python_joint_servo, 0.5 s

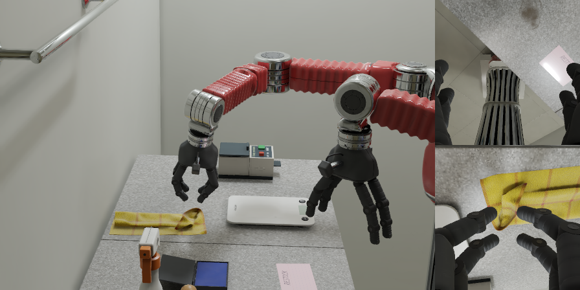R joints 93 67 -94 88 79 -96 64, 496 -524 970, -8 -24 -97, 73 -67 11, 21, tips 18 -19 146, 18 18 146, -18 19 147, -18 -18 147. L joints 98 6 -80 71 -88 102 -25, 549 -26 1089, 0 0 -100, 0 -100 0, 126, tips 18 74 147, 18 -74 147, -18 -74 147, -18 74 147. Torso joints 451. Camera 1556 706 1656, -64 -69 -33, -74 67 2
right.servo_j([1.628, 1.170, -1.635, 1.540, 1.376, -1.677, 1.124])
right.gripper.move(0.021)
right.move_thumb(0.018, -0.019, 0.146)
right.move_index(0.018, 0.018, 0.146)
right.move_middle(-0.018, 0.019, 0.147)
right.move_ring(-0.018, -0.018, 0.147)
left.servo_j([1.719, 0.108, -1.399, 1.231, -1.537, 1.776, -0.435])
left.gripper.move(0.126)
left.move_thumb(0.018, 0.074, 0.147)
left.move_index(0.018, -0.074, 0.147)
left.move_middle(-0.018, -0.074, 0.147)
left.move_ring(-0.018, 0.074, 0.147)
torso.move(0.451)

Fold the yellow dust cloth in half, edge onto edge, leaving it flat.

right.servo_j([1.609, 1.187, -1.632, 1.296, 1.532, -1.615, 1.199])
right.gripper.move(0.022)
right.move_index(0.018, 0.019, 0.146)
right.move_middle(-0.018, 0.019, 0.146)
right.move_ring(-0.018, -0.019, 0.147)
left.servo_j([1.719, 0.108, -1.399, 1.230, -1.537, 1.776, -0.436])
